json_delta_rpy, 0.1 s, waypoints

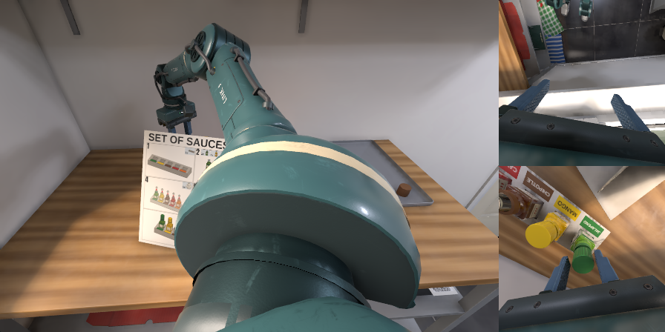R 428 -670 1017, 1 -1 -100, 40 92 0, 44. L 459 189 1254, 0 0 -100, 0 100 0, 110. Base. Head -76 36. Camera 51 -85 1398, 20 -78 -59, -97 -25 0

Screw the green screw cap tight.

{"right": {"position": {"x": 0.4, "y": 0.1, "z": 0.2}, "rotation": {"roll": -0.6, "pitch": 0.6, "yaw": 52.5}}, "left": {"position": {"x": 0.0, "y": 0.0, "z": -0.1}}, "base": {"forward": -0.2, "left": -0.1, "turn_left": 0.0}, "head": {"pan": 0.2, "tilt": -0.1}}
